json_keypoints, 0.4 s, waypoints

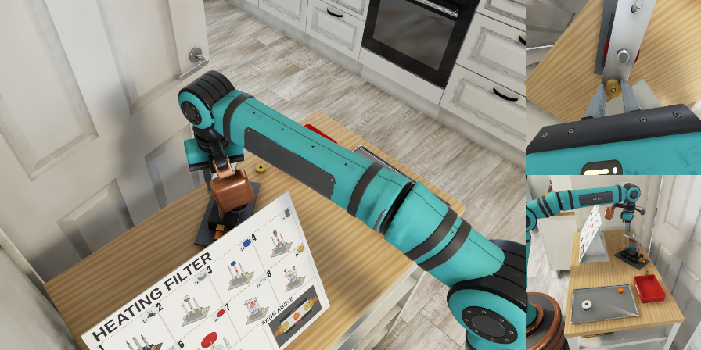R 735 325 188, 0 0 -100, -19 -98 0, 27. Camera 154 507 893, 59 -30 -75, -45 -89 0
{"arm": {"points": [735.0, 324.3, 308.2, 738.9, 347.8, 188.3, 730.1, 301.6, 188.2]}}

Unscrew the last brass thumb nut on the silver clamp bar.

{"arm": {"points": [735.3, 324.5, 307.9, 739.5, 353.4, 188.0, 729.9, 296.2, 187.9]}}
